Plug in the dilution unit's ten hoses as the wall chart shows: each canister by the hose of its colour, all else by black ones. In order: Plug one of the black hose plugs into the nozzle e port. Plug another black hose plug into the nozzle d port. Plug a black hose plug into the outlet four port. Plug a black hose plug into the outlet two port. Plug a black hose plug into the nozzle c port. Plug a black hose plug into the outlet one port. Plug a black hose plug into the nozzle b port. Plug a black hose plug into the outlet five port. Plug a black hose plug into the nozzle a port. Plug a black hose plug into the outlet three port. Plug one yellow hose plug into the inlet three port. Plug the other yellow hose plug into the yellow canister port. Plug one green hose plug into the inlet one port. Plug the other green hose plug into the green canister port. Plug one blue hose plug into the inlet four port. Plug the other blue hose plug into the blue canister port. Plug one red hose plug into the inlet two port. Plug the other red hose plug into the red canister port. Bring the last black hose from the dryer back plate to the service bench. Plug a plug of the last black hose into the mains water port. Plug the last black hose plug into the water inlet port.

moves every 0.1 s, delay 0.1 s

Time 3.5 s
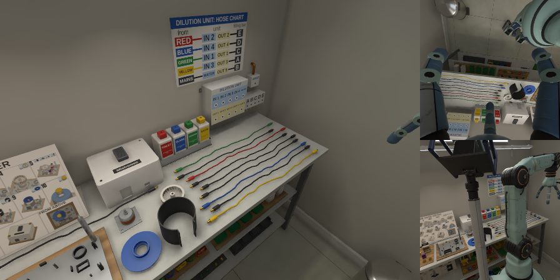C536 R604556315501600500403501474142t500418647i571541647m429541647e546510253 E485536

hold
R500497500
R500492500e500492499
R500489500e500486498
R499492502e500487498
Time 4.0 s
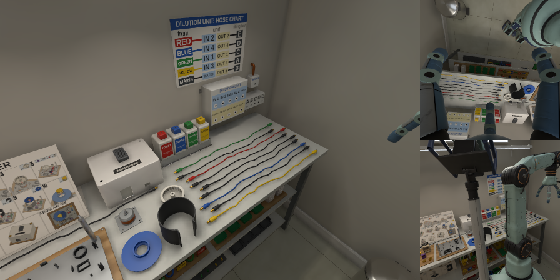C536 R604555315501600501403501474142t500418647i571541647m429541647e545511254 E485536

hold
hold
hold
hold
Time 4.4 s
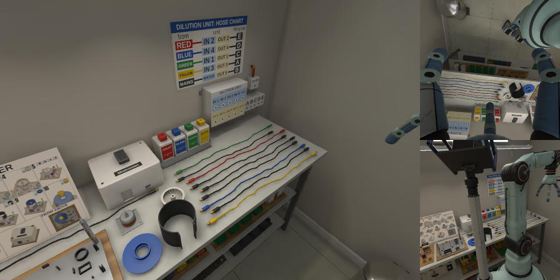C536 R604556316501600500403501474142t500418647i571541647m429541647e546510253 E485536

hold
R500500501
B502497501
B505494503
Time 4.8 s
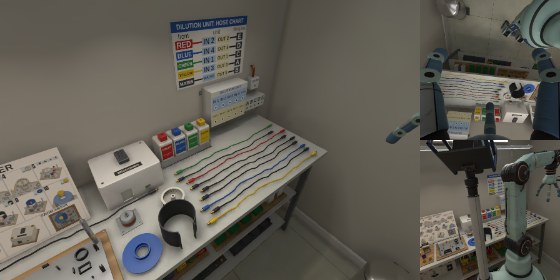C536 R604556315501600500403501474142t500418647i571541647m429541647e546510252 E485536

B508491506
B511487508
B514484509
B516481511
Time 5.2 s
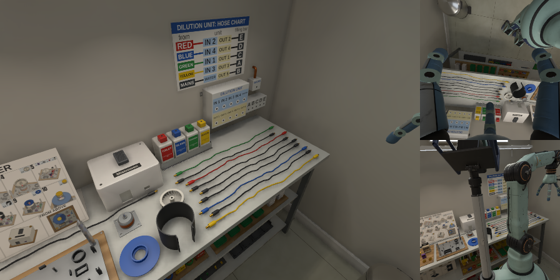C536 R604556315501600500403501474142t500418647i571541647m429541647e545510252 E485536

B518478513
B521475514
B523472515
B525470517
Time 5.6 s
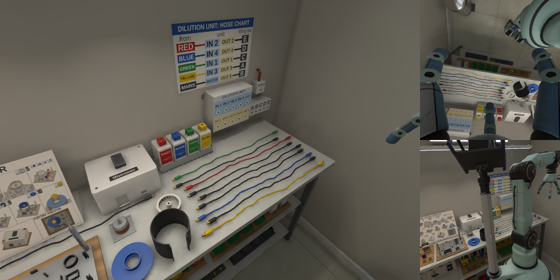C536 R604556316501600501403501474142t500418647i571541647m429541647e544510251 E485536

B527469518
B528467519
B529466520
B530465521
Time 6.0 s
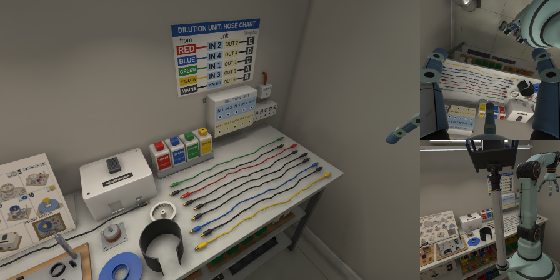C536 R604556315501600500403501474142t500418647i571541647m429541647e544510251 E485536

B532463522
B532462522
B532462522
B532462522
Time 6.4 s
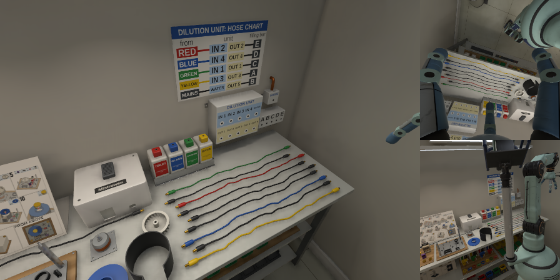C536 R604556315501600500403501474142t500418647i571541647m429541647e544510250 E485536

B532463521
B531464521
B531464521
B529466520
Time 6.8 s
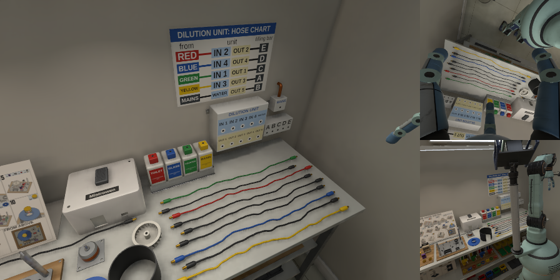C536 R604556315501600500403501474142t500418647i571541647m429541647e544510250 E485536

B528468519
B526469518
B525470517
B522474515
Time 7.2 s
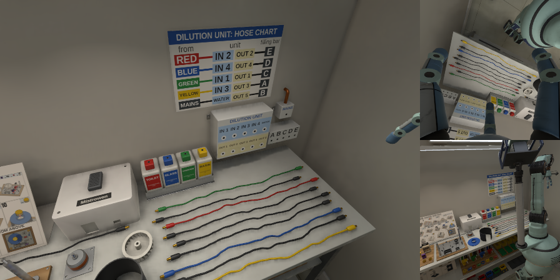C536 R604556315501600500403501474142t500418647i571541647m429541647e545510251 E485536

B520476514
B518479512
B516481510
B513484509
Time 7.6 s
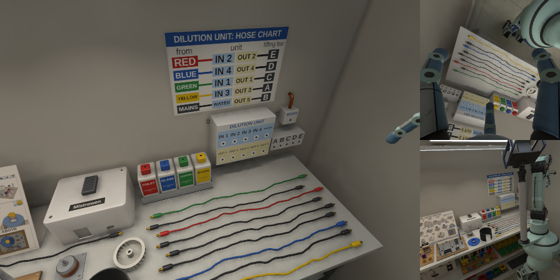C536 R604556315501600500403501474142t500418647i571541647m429541647e545510251 E485536

B510488507
B507492505
B504495503
hold
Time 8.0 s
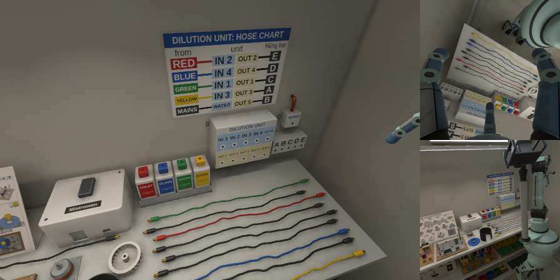C536 R604556315500600500403501474142t500418647i571541647m429541647e545510252 E485536

hold
hold
hold
hold
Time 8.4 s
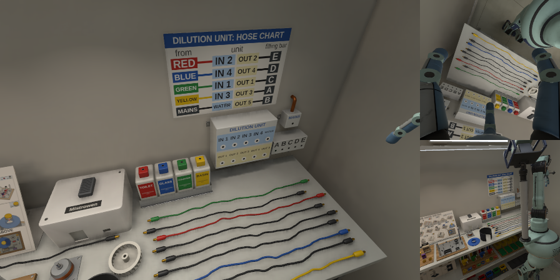C536 R604556315501600500403501474142t500418647i571541647m429541647e546510253 E485536

hold
hold
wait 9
R500502501t500501500i499500500m501500500
R498512508500497499500t500512500i490494500m510494500
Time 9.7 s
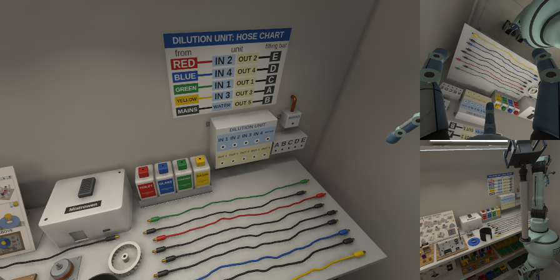C536 R604556315501600500403501474142t500418647i571541647m429541647e546510253 E485536

R497522517499494497500
R496528521499492497500t500511500i491495500m509495500
R495531523499492497500t500507499i491495499m509495499
R495531523499492496500t500506500i491495500m509495500
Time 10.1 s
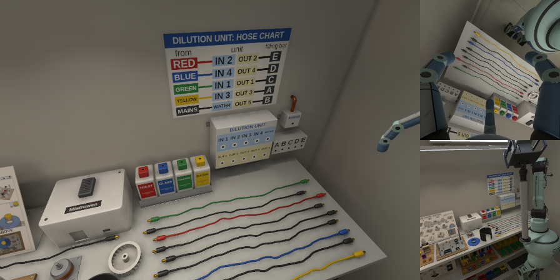C536 R603564322504600499406503467124t500430647i561535647m439535647e547510254 E485536

R495531523500491496500t500505500i491495500m509495500
R496531522500491497500t500506500i490494500m510494500
R496530522500492497500t500507500i490494500m510494500
R496531523500492497500t500508500i490494500m510494500
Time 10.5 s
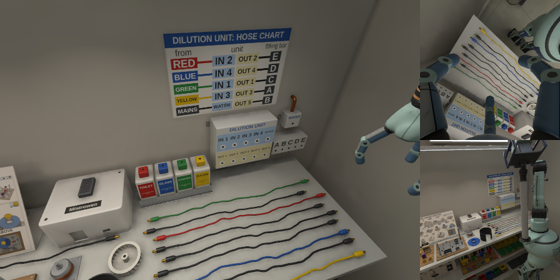C536 R601578332509600498411507454104t500437647i551529647m449529647e550510259 E485536

R495531523500492497500t500508500i490494499m510494499
R495531523499491496500t500508500i490494495m510494495
R495531522499491496500t500508500i490494491m510494491
R496531522500492497500t500508500i489494487m511494487
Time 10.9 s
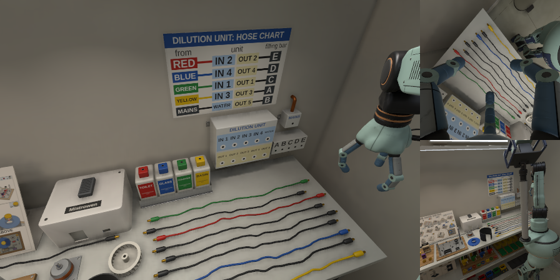C536 R599592342514599498418511443078t500447647i538522646m462522646e553512267 E485536

R496531523500492497500t500511495i490494490m510494490
R496531523500491496500t500512491i491495494m509495494
R496531523500491496500t500512488i491495498m509495498
R495531522500492497500t500513490i495497499m505497499
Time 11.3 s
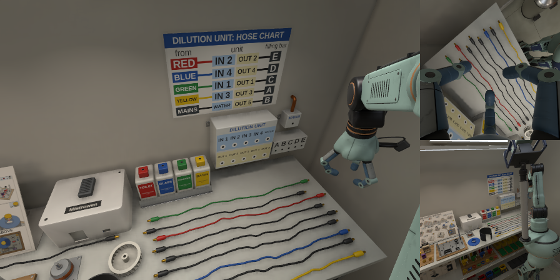C536 R597605352520598499427514433050t500460643i526515633m474515633e556515276 E485536

R495531522500492497500t500510494i495497500m505497500
R496531523500492496500t500507497
R496531523499491496500t500505499i498499500m502499500
R496531522499491497500t500504500
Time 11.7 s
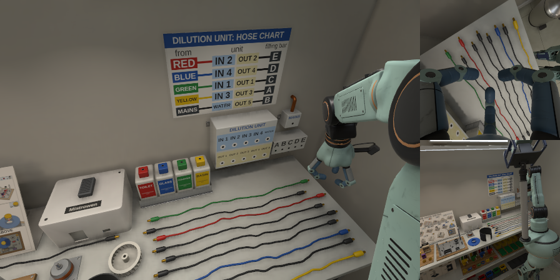C536 R595619362525597501437517424032t500473633i519511633m481511633e557520288 E485536

R496530522500492497500t500505500
R495531522500492496500
R495531523500491496500t500502500
R496530522500491497500
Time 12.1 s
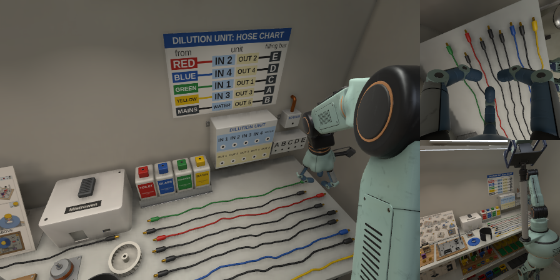C536 R594633372530595502448518416027t500478633i519511633m481511633e558527300 E485536

R496531522500492497500
R496532522500492497500
R496531522500491496500
R498532520500491496500
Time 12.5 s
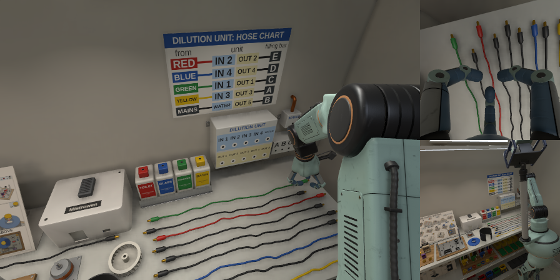C536 R592647382534594505460519410027t500478633i519511633m481511633e558536311 E485536

R499533517499492497500
R501532513499492497500
R502531510500493497500
R503527506501495498500
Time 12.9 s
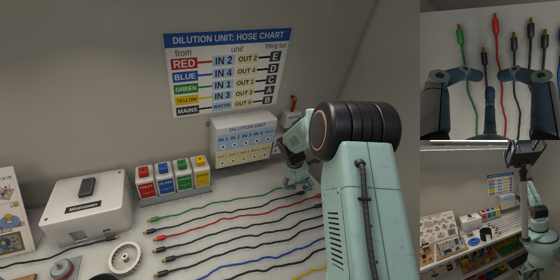C536 R591661390538592508473519406027t500479633i519511633m481511633e557547320 E485536

R503520503
R503511501
R501503500500500500500
hold
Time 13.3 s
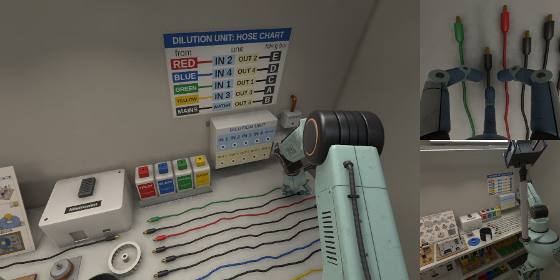C536 R593671392539591510478520405027t500479633i519511633m481511633e558553324 E485536

hold
R500500500 E498502
E485519
E464546
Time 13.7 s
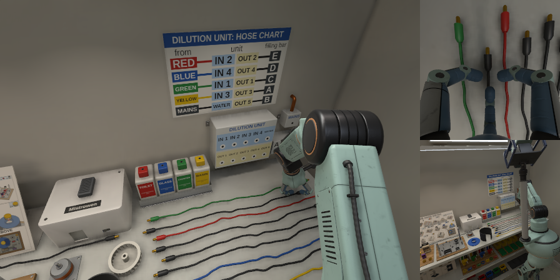C537 R592670393539591510478520405027t500479633i519511633m481511633e558552325 E485537

E445571
E439578
E451563
hold
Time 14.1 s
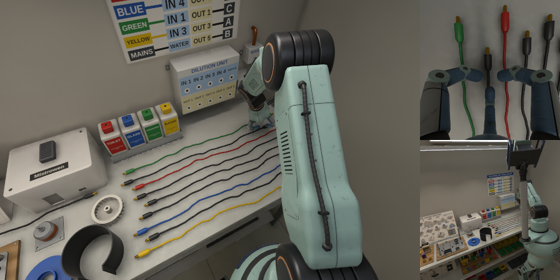C553 R554665412536591519500520402027t500479633i519511633m481511633e535547339 E472553

hold
hold
hold
hold
hold
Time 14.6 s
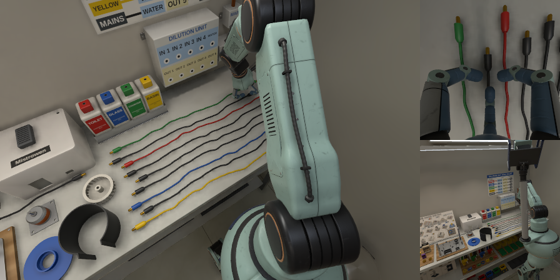C558 R541663417535591521506520402027t500479633i519511633m481511633e528545342 E468558

hold
R511503501500499500500
R521506501
R522511501500499500500
R517514501
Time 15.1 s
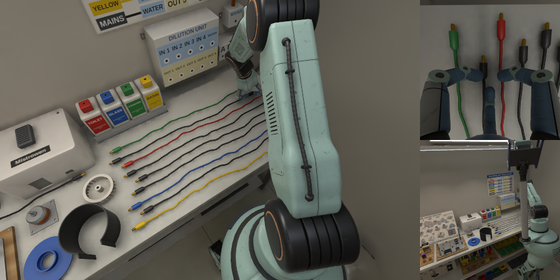C558 R548666418534591521507520402027t500479633i519511633m481511633e531546344 E468558

R509514501500499500500
R503512500
R501508498
R503507495
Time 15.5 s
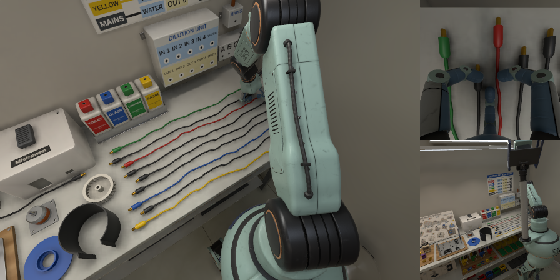C558 R550669418534591522508521402026t500479631i519511633m482510632e533549345 E468558

R506507491t500499502
R509506487m499503502
R510505485t500498503m498505503
R509504486t500500501m497507504
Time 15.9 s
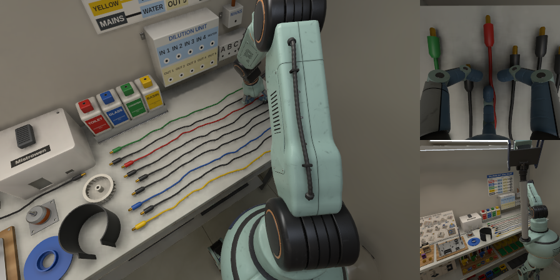C558 R553670414533592522508521402024t500479633i519511633m484506630e534547344 E468558

R506502491t500500499m496508504
R502499497500500498500m495509504
R497493501502503498500t500500499m495508504
R493488504504507499500m495506503
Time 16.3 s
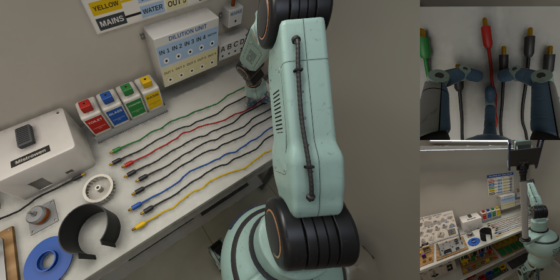C558 R555669411534591522507521402027t500478632i519511633m482512633e535544343 E468558

R489490504507513500500m499500500
R487495504510520500500m501497498
R486498504512523500500m502496498
R485500503513523501500
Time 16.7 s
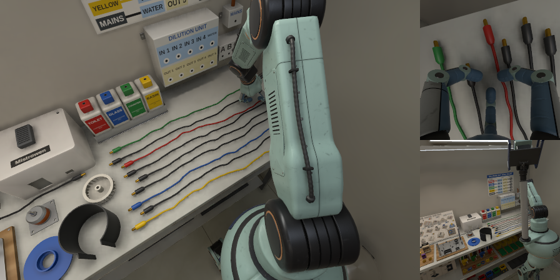C558 R550665413539589524484532407029t500478632i519511633m480513633e531543341 E468558

R486501503513522501500
R486501503514522501500
R486500503516522502500
R486500503516521502500
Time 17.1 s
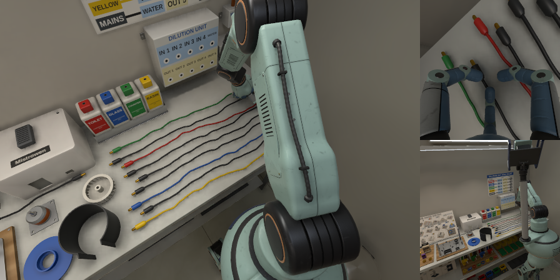C558 R544665414546584528454549426028t500478632i519511633m481511633e525546342 E468558

R486501503517521503500
R487501503516519503500
R492500502510512502500
hold
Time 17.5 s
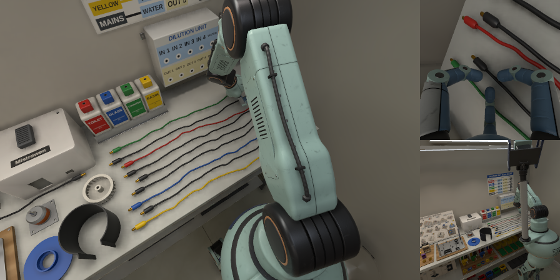C558 R538665416551579533434561456028t500478632i519511633m481511633e520548342 E468558

hold
hold
R507503506
R514505512
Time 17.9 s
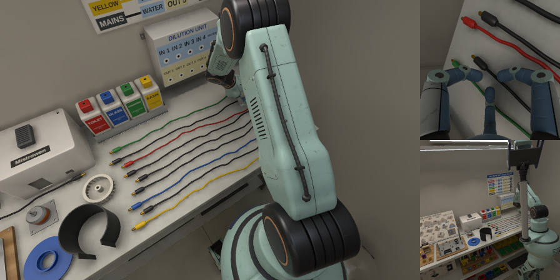C558 R538665416552579533434561457028t500478632i519511633m481511633e519548342 E468558

R516506514
R515506512
R511507510501499499500
R507509506
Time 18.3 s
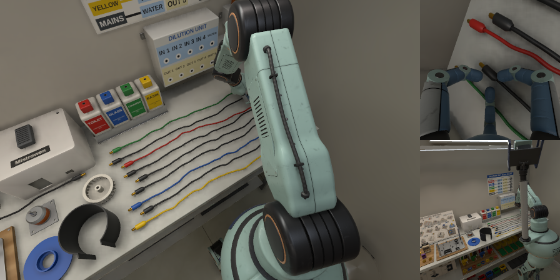C558 R545668422552579533434561457028t500478632i519511633m481511633e523552345 E468558

R503509503
R501508501
R501511501
R502512501i500502501
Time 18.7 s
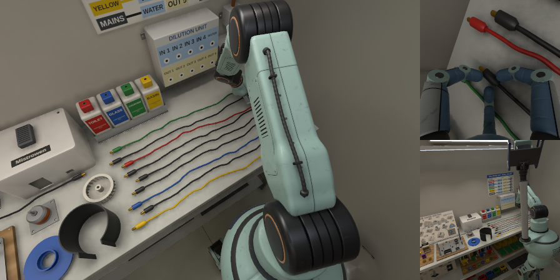C558 R546670423552579534434562457026t500478632i519508632m482508631e524555347 E468558

R502512501m499504502
Rm499505503
Ri500505503m499506504
R503511502500500499500i500506503m498507504
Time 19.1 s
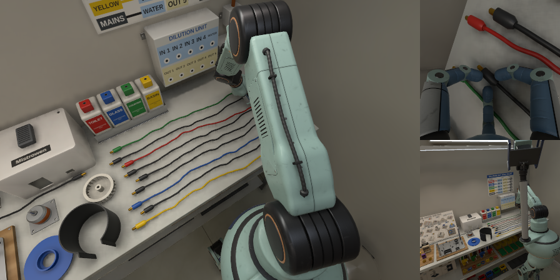C558 R546670423551579534434561457024t500478632i519506631m482506630e524555348 E468558

Ri500507503m498508504
Rm498509504
Ri500508503m498510504
R504511501t500505500i495505502m504505503
R503510501i495503501m504502501
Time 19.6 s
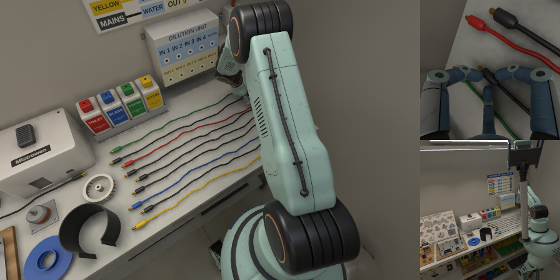C558 R546670424551579534433561457025t500478632i519507632m482507632e524555348 E468558

R503510501t500505500i495501501m505501501
Rt500499500i497502500m506500500
Ri499504500m505500500
Rt500501500i496502499m503502499
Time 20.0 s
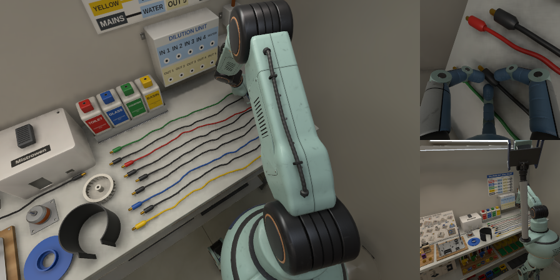C558 R546670423551579534434561457019t500481632i517506632m486505632e524555347 E468558

R503509501t500503499i494501498m504502498
R503506501
R502503501
R502499501
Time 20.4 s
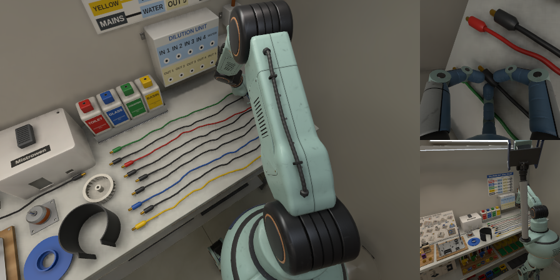C558 R546670423551579533434561457016t500482631i516506631m488504631e524555347 E468558

R501495501t500502499i495500498m504500498
R500490500t500502499i494499498
R500486499t500502499i494498497m505499497
R500483500t500502499i493498496m506499496
